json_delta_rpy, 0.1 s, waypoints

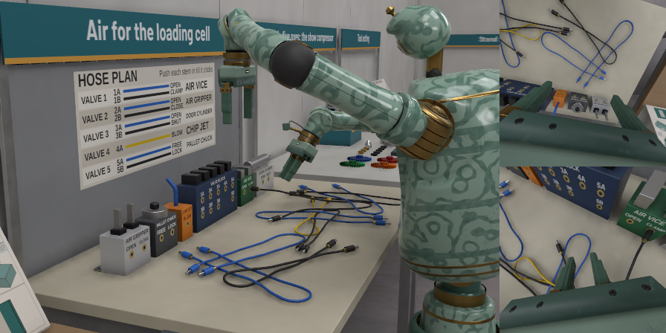R 555 -228 120, 41 40 -82, 71 -71 0, 28. L 517 218 360, 0 0 -100, 0 100 0, 110. Base. Camera -88 1547 532, 39 -90 -20, -92 -40 0

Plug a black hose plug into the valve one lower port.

{"right": {"position": {"x": -25.0, "y": 32.8, "z": -10.0}, "rotation": {"roll": 0.4, "pitch": 0.2, "yaw": 11.9}}, "left": {"position": {"x": -0.2, "y": 0.3, "z": 0.1}}, "base": {"forward": -0.6, "left": -0.2, "turn_left": 0.0}}
